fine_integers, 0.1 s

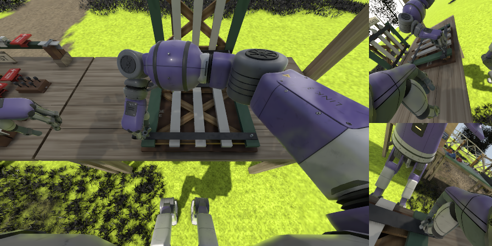R 330 143 928, 0 1 -100, -97 25 0, 6, tips 15 32 124, 15 63 125, 7 45 63, -10 43 56. L 312 430 991, 0 0 -100, -50 87 0, 36, tips 15 -21 124, 24 -72 126, 6 -72 125, -10 -40 66. Base. Head 0 60. Camera 139 0 1332, 50 0 -87, 0 -100 0
32997,14278,92801,-19263,24802,98,621,1515,3243,12403,1529,6269,12479,694,4459,6282,-979,4257,5622,31187,42970,99079,-8127,30335,9,3565,1498,-2122,12446,2415,-7158,12570,632,-7215,12544,-999,-3994,6625,0,0,0,16,10517

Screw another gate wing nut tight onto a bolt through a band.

33102,14170,92514,-19259,24804,97,0,1611,4319,12100,1659,5294,12196,693,4462,6275,-977,4261,5614,31183,42971,99080,-8126,30335,10,3611,1502,-2131,12447,2412,-7213,12567,629,-7219,12541,-1047,-4074,6569,10,-3,0,19,10488
